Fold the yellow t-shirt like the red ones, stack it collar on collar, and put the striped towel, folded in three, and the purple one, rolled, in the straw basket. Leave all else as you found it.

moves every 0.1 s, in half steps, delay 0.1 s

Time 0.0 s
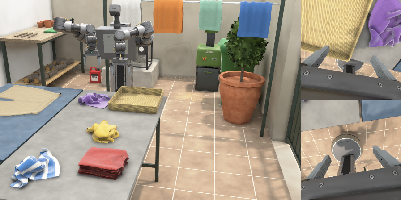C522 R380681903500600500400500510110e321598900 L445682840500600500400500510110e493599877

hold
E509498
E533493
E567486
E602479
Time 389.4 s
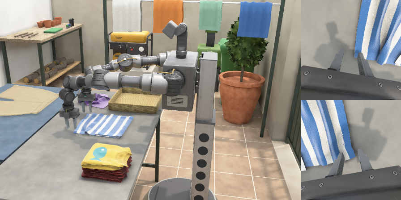C522 R396722756500599486401502517036e460639772 L383721695504600506598497482036e436635669

hold
L496504501
R504494499
hold
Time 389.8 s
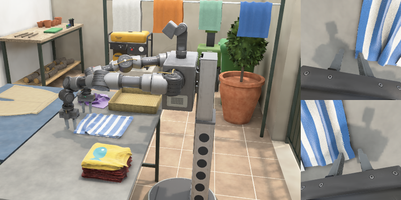C522 R394724757501599486402503517036e460640772 L382723696505600506598496482036e436636670

hold
L502504500
L510502498
R500500498 L522498496
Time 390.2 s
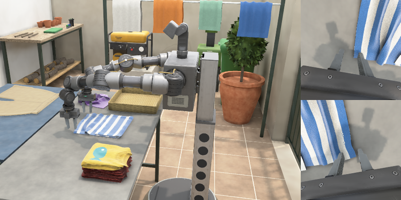C522 R394723757501599486402503517036e460640772 L383723695505600506598496482036e436635668

R500498498500500500497 L529498494500500500497
R500500498 L529502494
R498504500 L522506496
R498510500 L512510500
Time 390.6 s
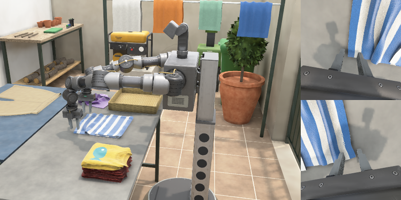C522 R394723756501599486402503517033e460641771 L388723694504600506598497482033e435633659

R500516500 L506516501
R500518502 L502518500
R500514502 L500514500
R500508500 L500506500
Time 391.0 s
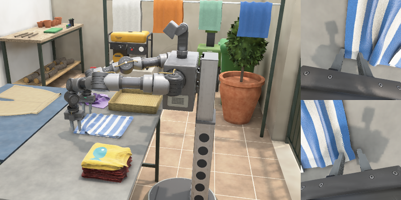C522 R394726757501599486402503517033e460644771 L389726694505600506598496482033e435635659

hold
hold
hold
R504500499 L500502500
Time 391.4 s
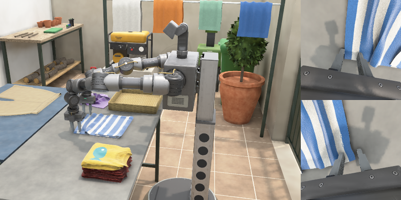C522 R394727756501599486402503517033e460644770 L389727694505600506598496482033e435636659

R510502498 L500504500
R512504498 L500506502
R508506499 L502504502
R504506499 L502506500
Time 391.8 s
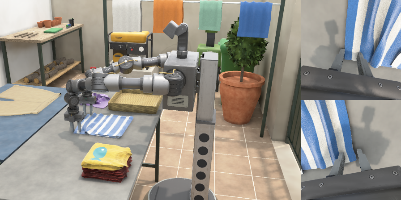C522 R396728756500599486402503517033e460643773 L389728695505600506598496482033e435636659

R500506498 L500506500
R500506498 L500506500
R500508500 L500506500
R500508500
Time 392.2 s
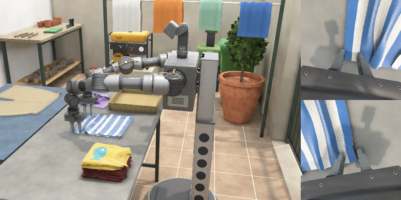C522 R396729756500599486402503517033e460644772 L389728695504600506598497482033e435637660

hold
R500506500500498500490 L500506500500500500490
hold
R500506500500500500500
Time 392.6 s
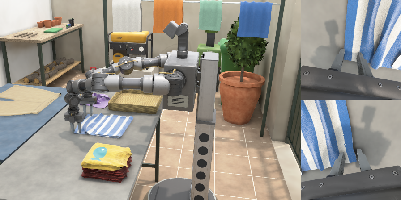C522 R396729756501599486401503516024e460644772 L389728695504600506598497482024e435637659

R498506500500500500497 L500508500500500498497
hold
R498508498500500500500 L500506500500500500500
R498506498500500500490 L500506500500500500490
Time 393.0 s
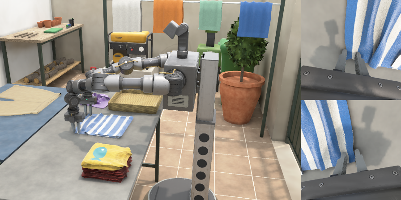C522 R396729756501599486401503517022e460644772 L389728695504600506598497482022e435637660

hold
R500508500 L500506500500500500497
hold
R500508500500500500493 L500508500500500500495
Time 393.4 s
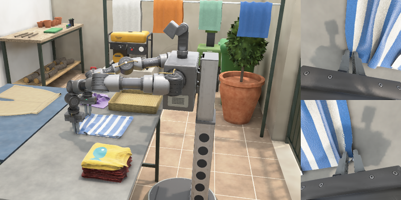C522 R396729756501599486401503517014e460644772 L389728695504600506598497482009e435637659

R500508500500500500493 L500506500500500498495
R500508500500500500495
R500508500500500500495 L498508500
R500508500500500500495 L498508500500500500500
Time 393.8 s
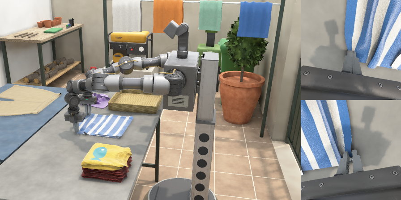C522 R396728756500599486401503517010e460643772 L389728695505600506598496482000e435637660

hold
R498508502
R498508502500500498500 L498506500
hold
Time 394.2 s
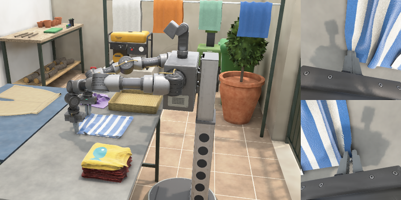C522 R396728756501599485401503517009e460643772 L389728695505600506598497482000e435637660

hold
hold
R498506502
hold
R500508500
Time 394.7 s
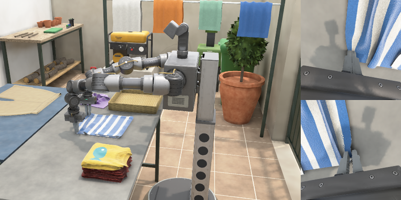C522 R396728756501599485401503517009e460644772 L389728695505600506598497482000e435637660

hold
R500508502
hold
L498508500
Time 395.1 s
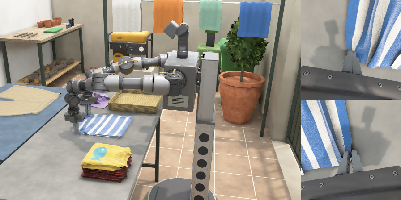C522 R396728756501599485401503517009e460643772 L389728695505600506598497482000e435637660

R498508502
hold
R498508500 L498506500
hold
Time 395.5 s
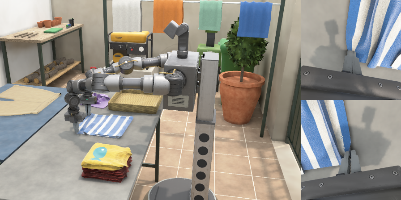C522 R396728756501599486401503517004e460643772 L389728695505600506598497482000e435637660

L498508500
R498508502500500500490
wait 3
R498506500
hold
R498508500
hold
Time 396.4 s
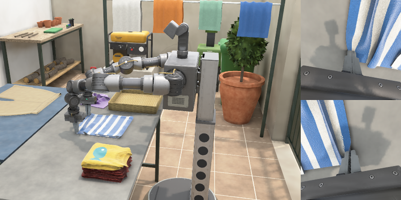C522 R396728756501599485402503517004e460643772 L389728695505600506598497482000e435637660

L498506500
hold
hold
L500508500
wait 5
R498506502
hold
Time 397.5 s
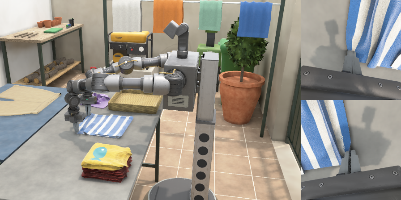C522 R396728756501599485402503517004e460643772 L389728695504600506598497482000e435637660

R498508500
hold
hold
L498506500
hold
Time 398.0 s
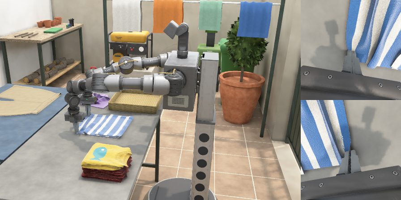C522 R396728756501599485402503517004e460643772 L389728695504600506598497482000e435637660

R498506500 L498508500
hold
hold
R498508500
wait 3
R500502500 L498502500
R500496500 L498496498502500500500
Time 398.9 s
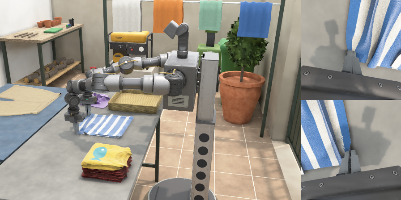C522 R396728756501599486402503517004e460643772 L389728695505600506598497482000e435637660

R500486502498500502500 L496486499504500501500
R502474502 L496472501504500501500
R504462501498500502500 L496460503507500503500
R506458499498500502500 L496454503507500503500
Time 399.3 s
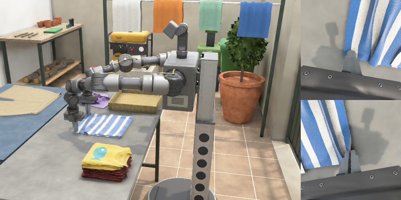C522 R396724756500599485401502517004e460637776 L388725695504600509598497482000e435633656

R506460499496500503500 L496460499506498501500
R504464499 L496466501504500501500
R502476502498500502500 L498476500504500501500
R502486500 L498484500
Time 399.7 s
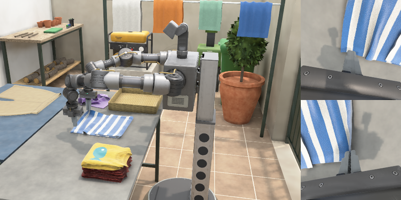C522 R397716756498599483401501517004e460631782 L388717695502599513598500482000e435629652

hold
R500498500
hold
hold
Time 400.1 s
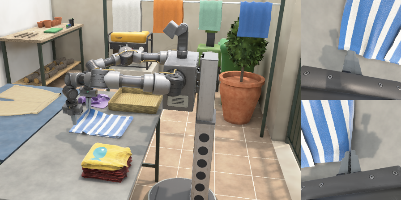C522 R397715756497599483401500517004e460630783 L387715695502599514598500483000e435629652

L498502502500500500507
L495504505498500500519
L491510508496500499500
L486516511494500499525
L484522513492500500500
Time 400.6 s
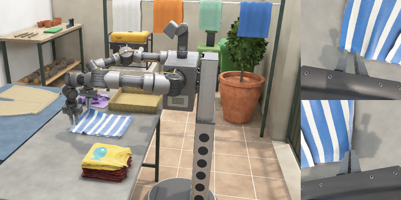C522 R397715756497599483401500517004e460630783 L386717696503599512598499483026e435631659

L486526511490500500514
L489528508492500501500
L493528505494500501500
L496528501
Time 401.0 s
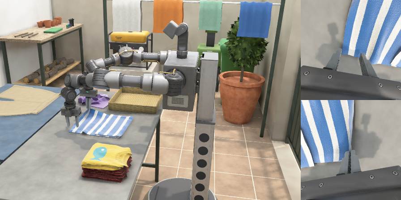C522 R397715756497599483401500517004e460630783 L383722698503600506598498483047e436636670

L498524500
L500520500
L500512502
hold
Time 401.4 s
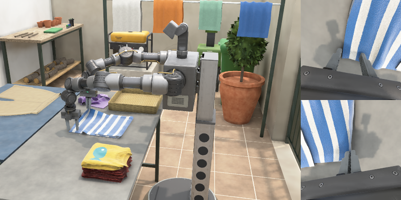C522 R397715756497599483401500517004e460630783 L383727698503600505598498483047e437639672

L500500500
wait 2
L500500500
L500504500
L500506500
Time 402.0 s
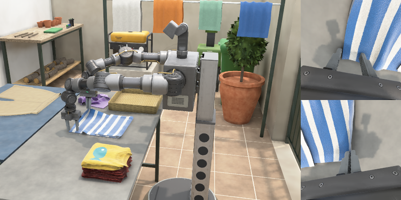C522 R397715756497599483401500517004e460630783 L383727698503600505598498483047e437639672

L500506500
L500506502
L502506502
L502506500
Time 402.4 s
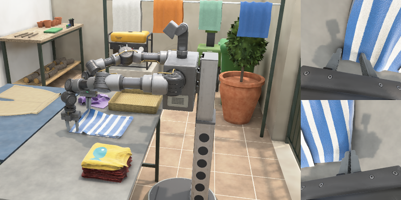C522 R397715756497599483401500517004e460630783 L383728698503600505598498483047e437640672

hold
L500506500500500500490
L500506500500500500490
L502506500500500500490
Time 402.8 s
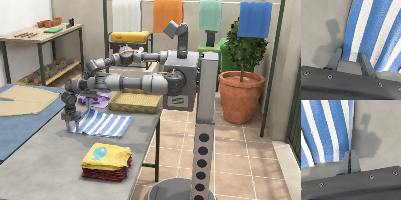C522 R397715756497599483401500517004e460630783 L383729698503600505598498483041e437641672

L500506500500500500497
hold
hold
hold
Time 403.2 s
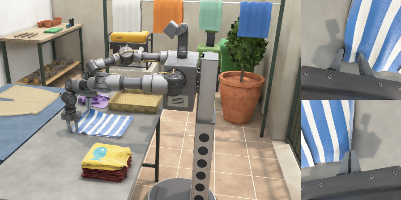C522 R397715756497599483401500517004e460630783 L383729698503600505598498483035e437641673

hold
L498506500500500502490
hold
L498506500500500500497
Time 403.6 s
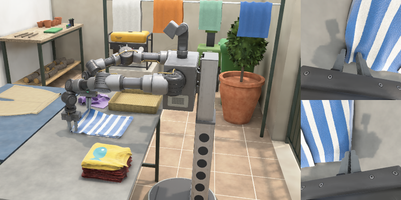C522 R397715756497599483401500517004e460630783 L383729698503600505598498483025e437640672

R498500500
L498506500500500500490
hold
L498506498500500502497
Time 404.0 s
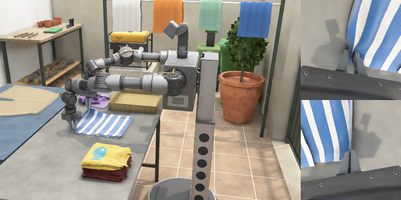C522 R397715756497599483401500517004e460630783 L383729698503600505598497483013e437641673

hold
L498506500500500500494
L498506500500500500494
L500506500
